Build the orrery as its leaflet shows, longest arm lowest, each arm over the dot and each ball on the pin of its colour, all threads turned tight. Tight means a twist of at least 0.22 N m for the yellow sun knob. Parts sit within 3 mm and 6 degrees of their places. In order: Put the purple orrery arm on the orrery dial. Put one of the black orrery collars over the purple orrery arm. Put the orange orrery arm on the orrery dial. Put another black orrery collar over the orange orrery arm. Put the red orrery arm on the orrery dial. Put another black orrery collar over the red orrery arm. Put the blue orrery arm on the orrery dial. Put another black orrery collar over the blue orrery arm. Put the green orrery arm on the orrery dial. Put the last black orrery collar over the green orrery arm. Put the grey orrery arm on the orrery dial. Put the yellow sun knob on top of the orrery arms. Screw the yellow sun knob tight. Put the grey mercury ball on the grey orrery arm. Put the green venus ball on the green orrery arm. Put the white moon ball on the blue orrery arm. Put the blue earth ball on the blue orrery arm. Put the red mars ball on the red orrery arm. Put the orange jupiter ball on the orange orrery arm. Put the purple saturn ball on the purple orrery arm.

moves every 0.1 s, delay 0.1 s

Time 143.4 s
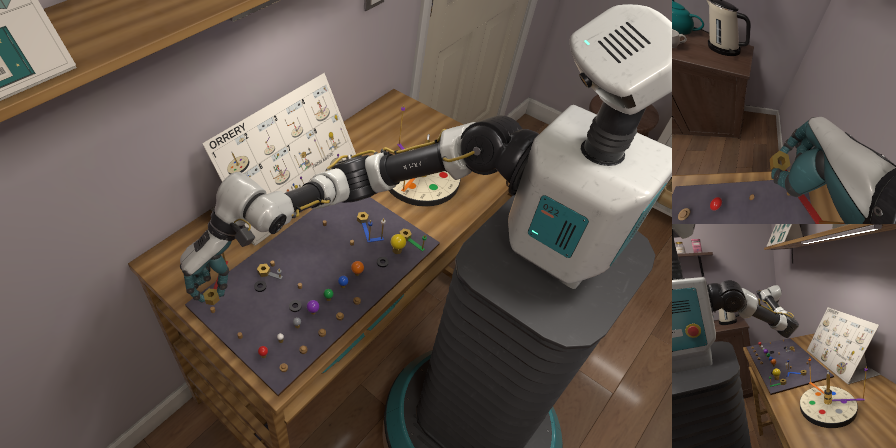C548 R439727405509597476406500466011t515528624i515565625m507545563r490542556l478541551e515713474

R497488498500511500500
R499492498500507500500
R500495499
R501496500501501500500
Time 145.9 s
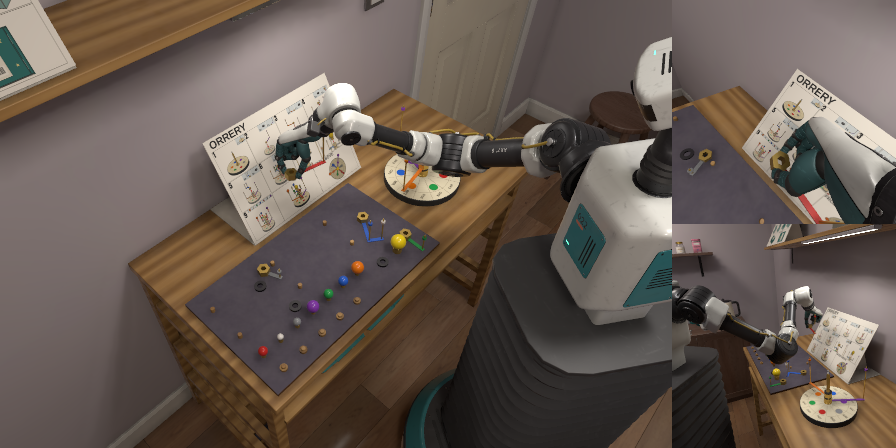C548 R480723495489597477410501544011t515528624i515565625m507545563r490542556l478541551e575715497

B498521420
B498522420
B499521424
B499520427
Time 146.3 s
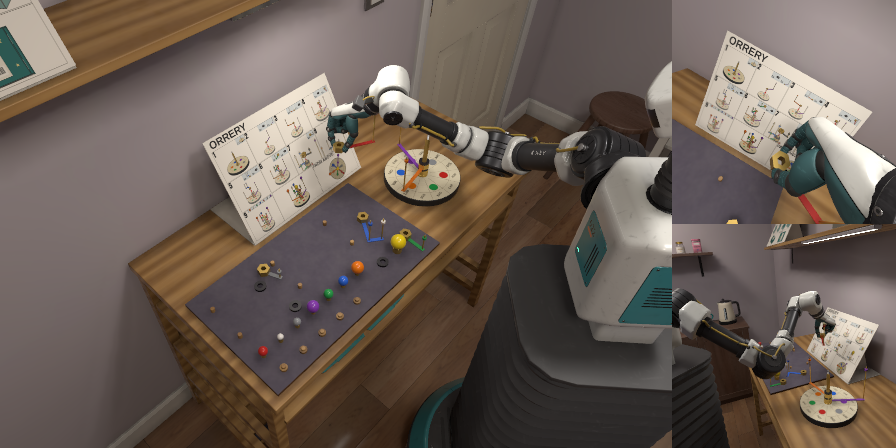C548 R509723520484597480424501565011t515528624i515565625m507545563r490542556l478541551e602715498

B499519428
B499517434
B499516439
B498515444
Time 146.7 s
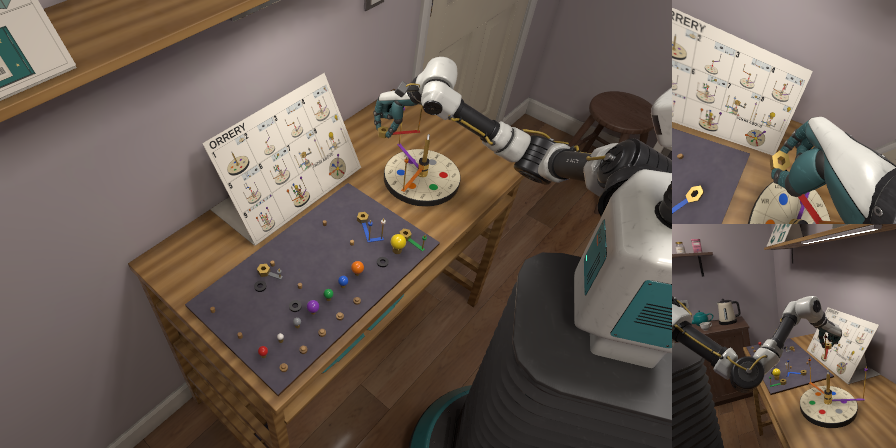C548 R538723534480597484439501579011t515528624i515565625m507545563r490542556l478541551e626715494

B498513451
B499511457
B499510464
B499508472
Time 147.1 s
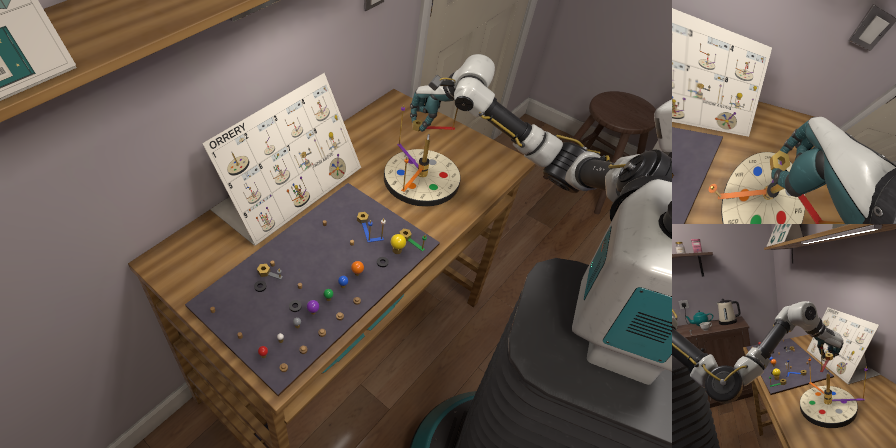C548 R560723540478597487451501587011t515528624i515565625m507545563r490542556l478541551e642715487

B500505479
B500503487
B500502494
hold
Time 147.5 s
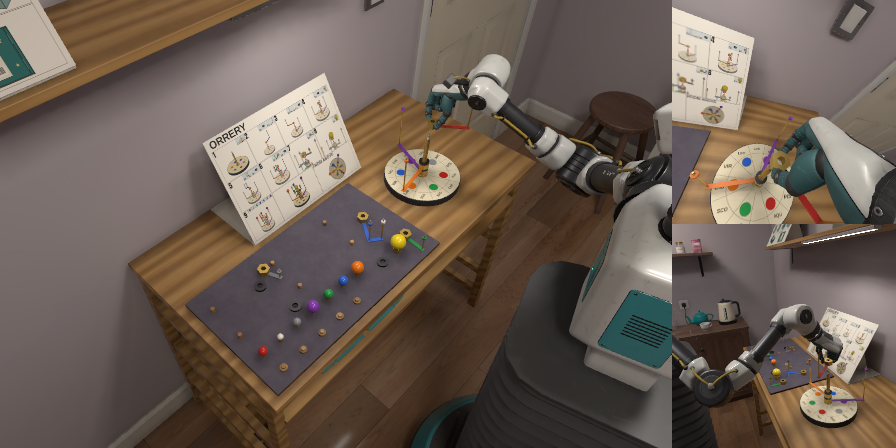C548 R569723542477597488456501590011t515528624i515565625m507545563r490542556l478541551e648715483

hold
R497505498
R495513497
R495516497500499501500
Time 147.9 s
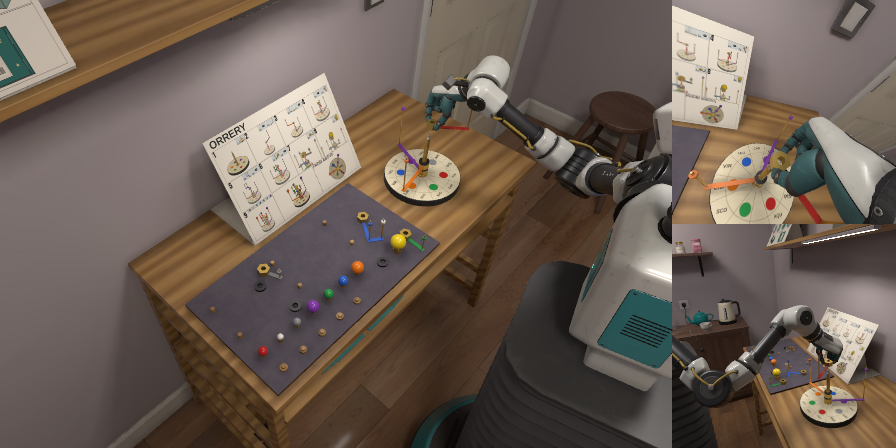C548 R568725542477597488456501590011t515528624i515565625m507545563r490542556l478541551e648716483

R498515498
R500513499
R500511499
R500509498
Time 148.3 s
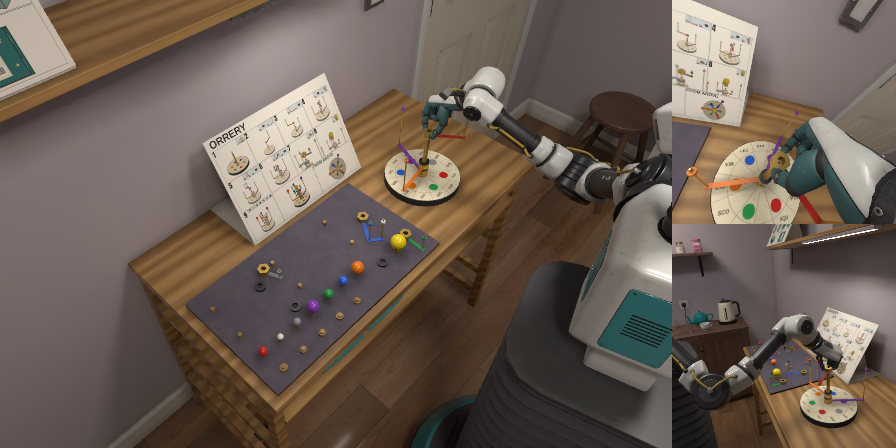C548 R567732542477597488455500590011t515528624i515565625m507545563r490542556l478541551e648719480

R500509498
R500510499
R500512499
R501520498
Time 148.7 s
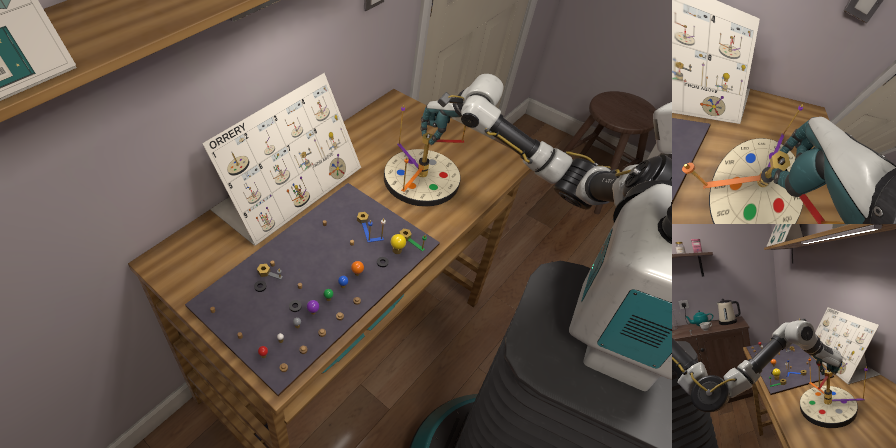C548 R567737542477597488455500590012t515528624i515565625m507545563r490542556l478541551e648721479

R500528498
R500530499
R500529499
R500522498
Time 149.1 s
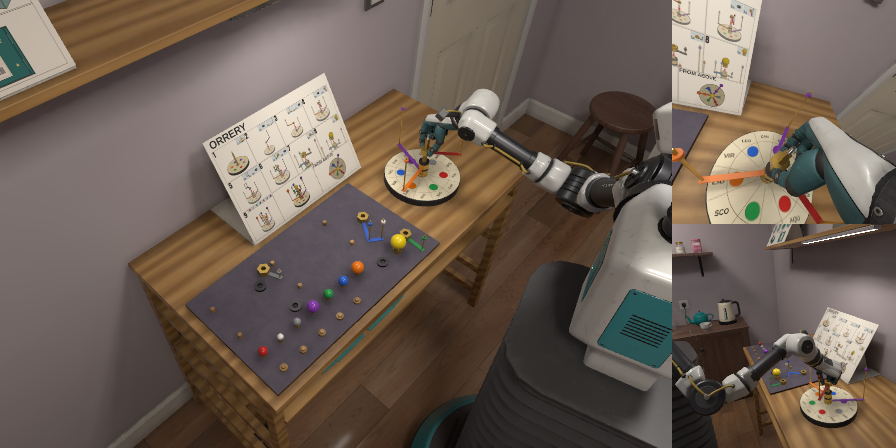C548 R567748542477597488455501589011t515528624i515565625m507545563r490542556l478541551e649724475

R500514498
hold
R500500498
hold
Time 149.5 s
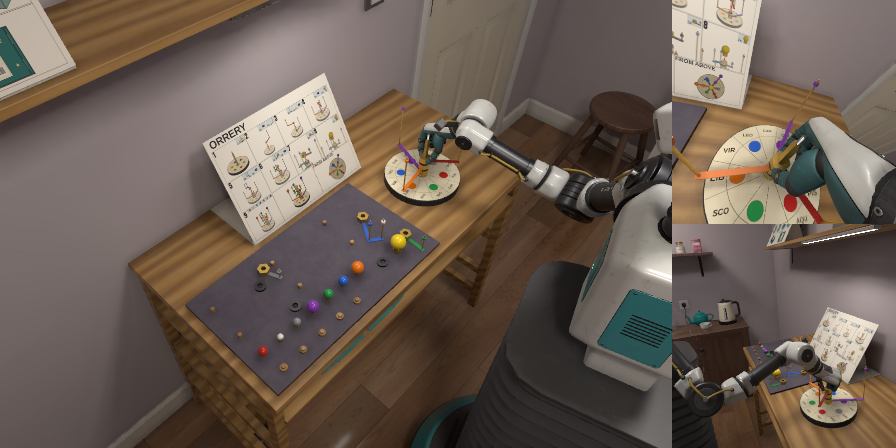C548 R567754542477597488455500589011t515528624i515565625m507545563r490542556l478541551e648727473

R500498499
hold
hold
hold
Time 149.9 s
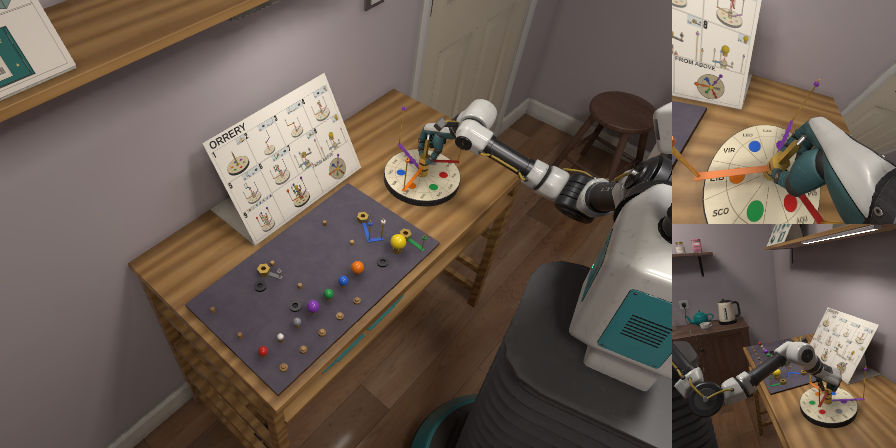C548 R567754542477597488455500590011t515528624i515565625m507545563r490542556l478541551e648727473

Rt502522492i503480493
Rt500504499i500496499
Rt500498500i500502500
Rt500496500i500504500
Rt500496500i500504500
hold
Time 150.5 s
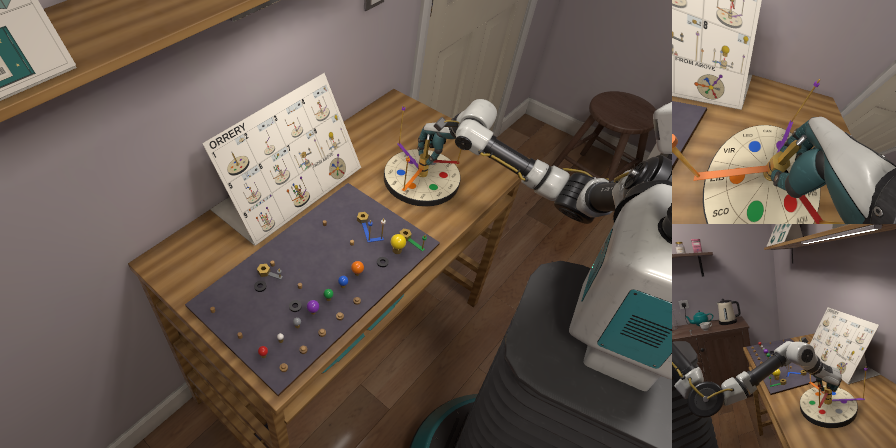C548 R567754542477597488455500590016t514526624i515567625m507545563r490542556l478541551e648727473

Rt500497500i500501500m500499503r500499502l500499501
Rm500500506r500497503l500498505
R500496498t501499500i500501500m500500506r500499506
R500489498t501500500m499500506r500499504
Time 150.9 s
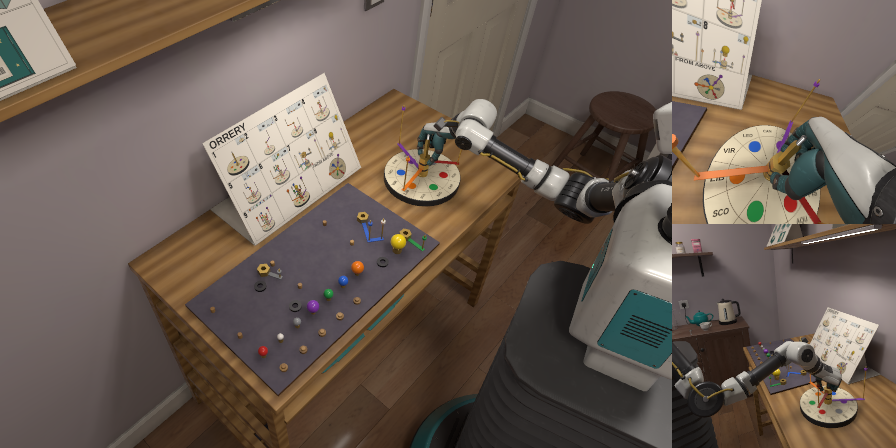C548 R567754542477597488455500590020t514522624i515570625m507544566r490541558l478540552e648727473

R500479499m499500502r500500503l501500502
R500469499m500500502r500500502l501500502
R501460499m500500502r500500502
R500452499r500500502l500500502
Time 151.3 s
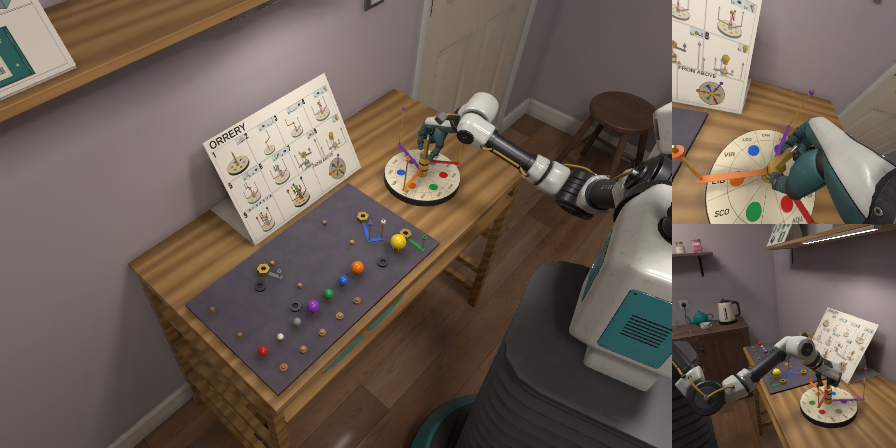C548 R567747542477596488456500590021t515522624i515571625m506544570r490540562l479539557e648725475

R500451499m500500502r500500502
R500456498m500500502r500500502l500500502
R500463498r500500502
R500473498
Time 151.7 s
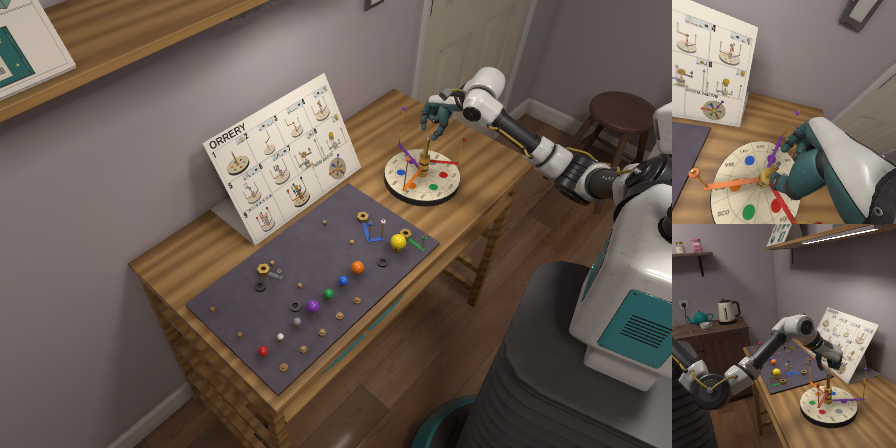C548 R567729542477597488456500590021t515522624i515571625m506544573r490540565l478539559e647718481

R501483499
R501491499
R500496499
hold
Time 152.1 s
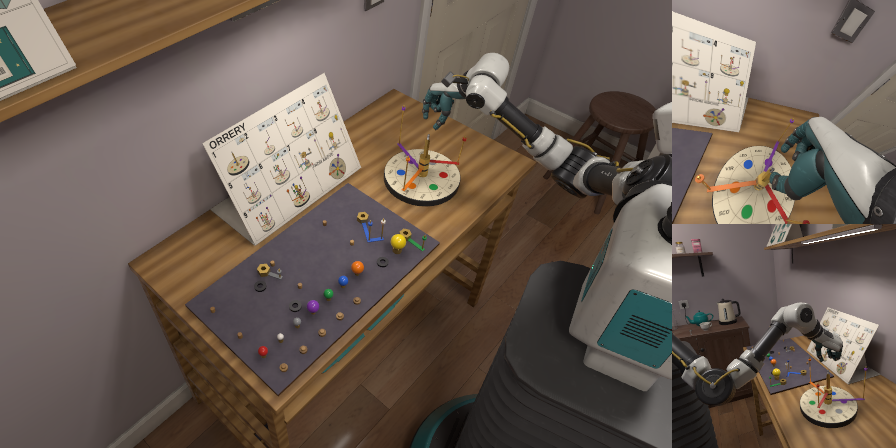C548 R567722542477597488455500590021t515522624i515571625m506544574r490540566l478539560e646715483

hold
hold
Rt500498501i500503501
Rt500489502i500514502
Rt500477501i500522501
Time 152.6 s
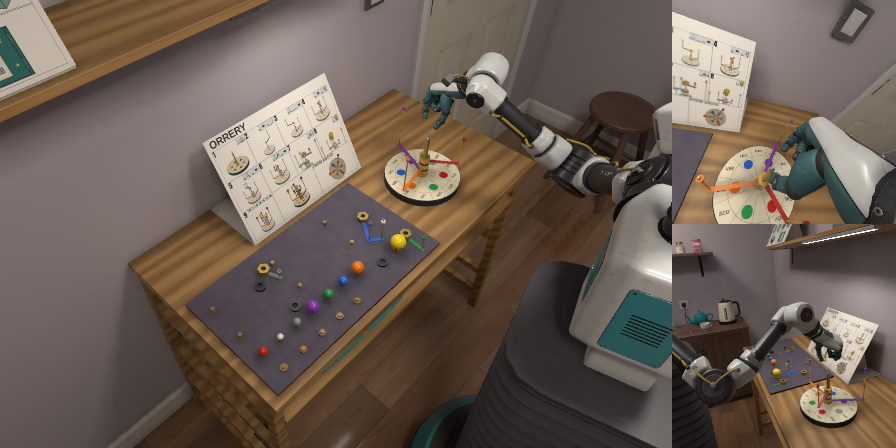C548 R567722542477597488455500590023t515521625i515573626m506544574r490540566l478539560e646715483

Rt500471498i500528498
Rt500476497i500521497
hold
hold
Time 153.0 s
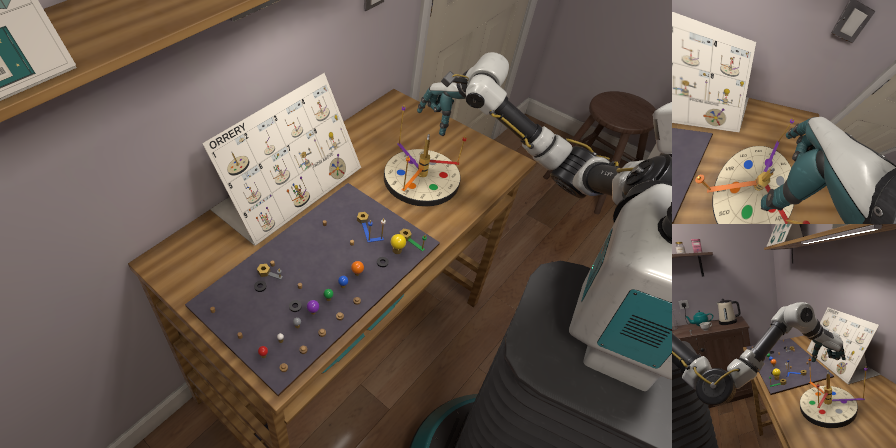C548 R567722542477597488455500590068t515491624i515604624m506544574r490540566l478539560e646716483

hold
hold
B502500505
B505500517
B509500531
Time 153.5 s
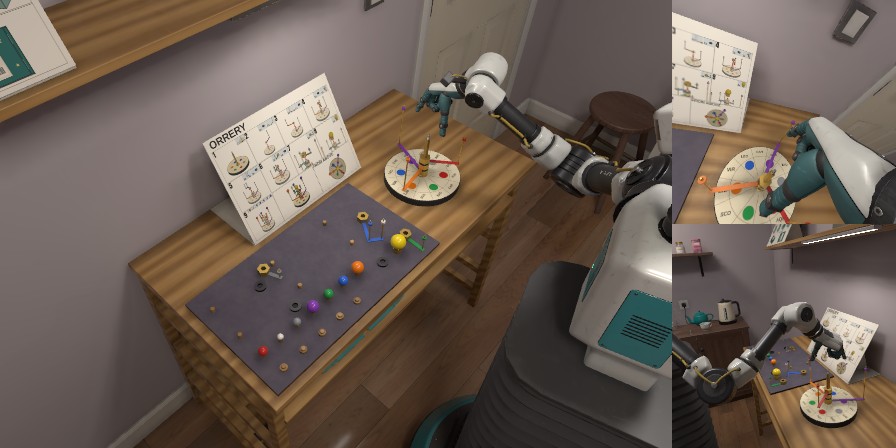C548 R565722541477596488454500589072t515488623i515605624m506544574r490540566l478539560e645716483

B513500544
B516500555
B519500563
B521500570
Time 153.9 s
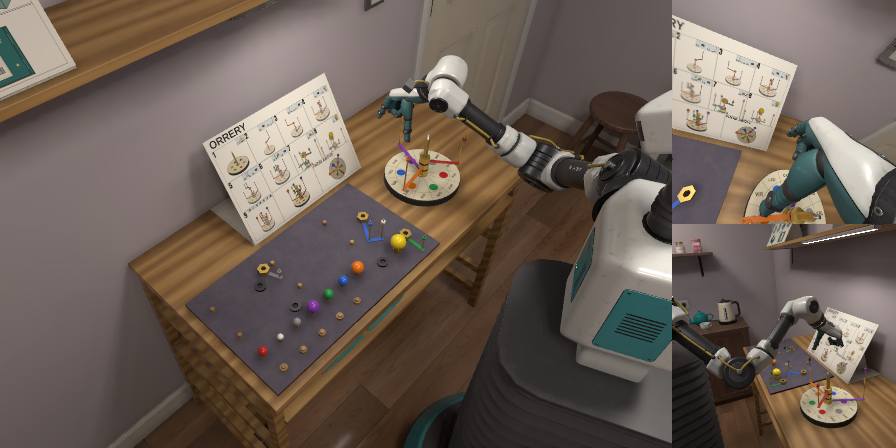C548 R536722533479596485442500581072t515488623i515605624m506544574r490540566l478539560e626716487

B522500574
B521500572
B520500570
B518500563
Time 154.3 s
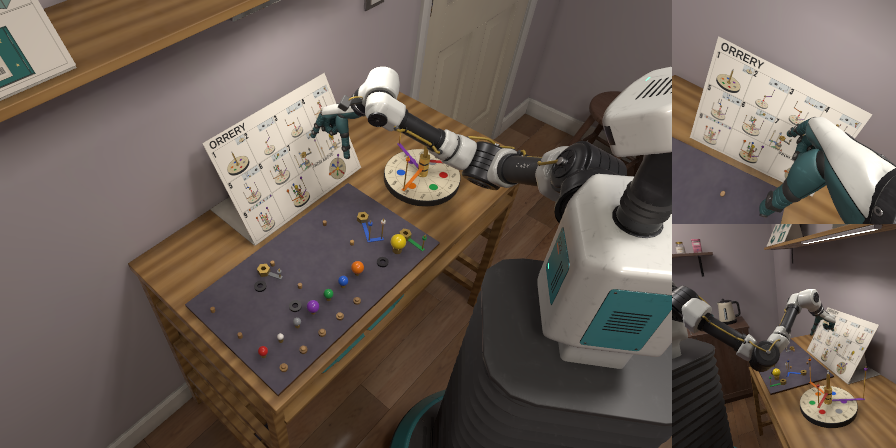C548 R494722513483597480425501567072t515488623i515605624m506544574r490540566l478539560e594716488

B516500554
B513500544
B509500531
B505500516
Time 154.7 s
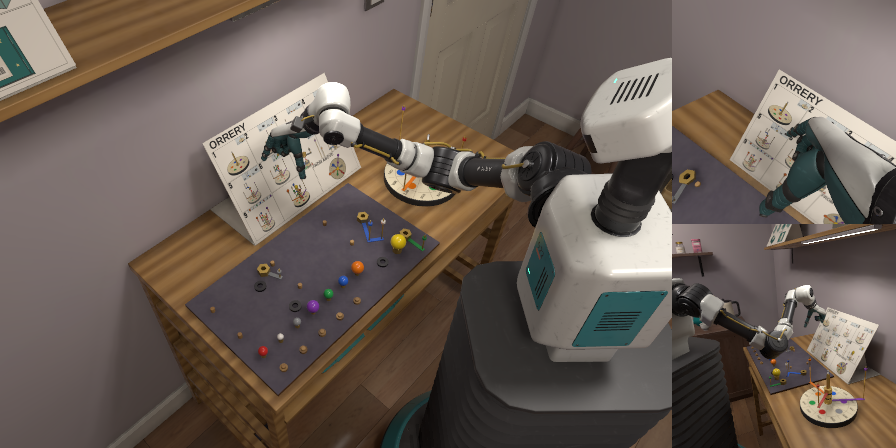C548 R469722494486597478416500554072t515488623i515605624m506544574r490540566l478539560e569715485

hold
hold
hold
hold
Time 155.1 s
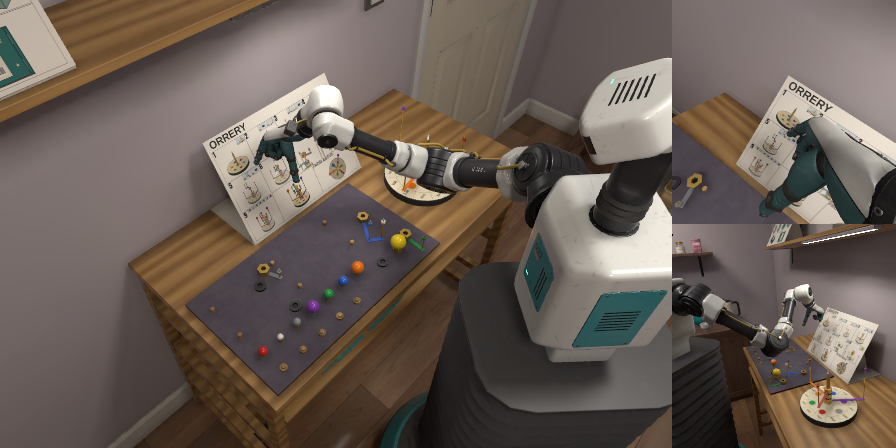C548 R467722492486597478415500553072t515488623i515605624m506544574r490540566l478539560e565715484

hold
hold
hold
hold
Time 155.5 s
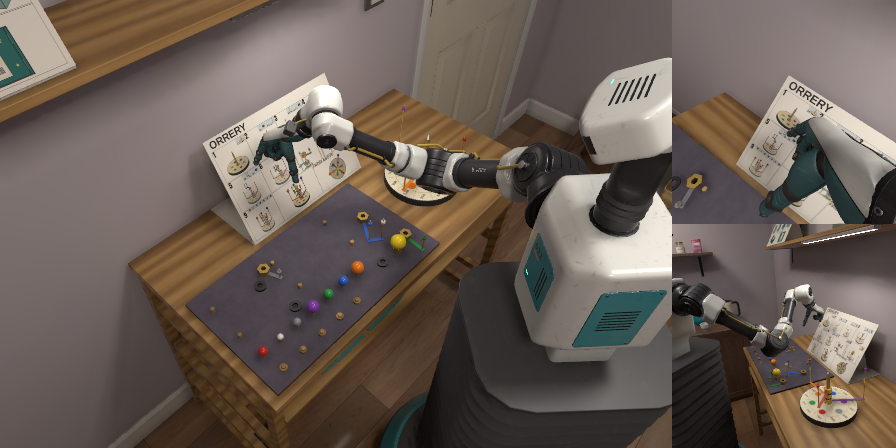C548 R467722492486597478415500553072t515488623i515605624m506544574r490540566l478539560e565716483

R502502494500497500500t500512502i500489502
R503506488500494500500
R503512480499490501500t500513500i500487500
R504516474498486501500t500509496i500489493
